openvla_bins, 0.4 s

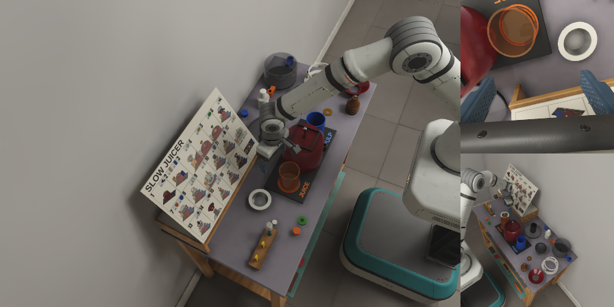R 144 17 1129, 12 52 84, -64 69 -34, 97. Camera 1177, -12 -53 -84

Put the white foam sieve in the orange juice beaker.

104 190 158 133 153 166 225
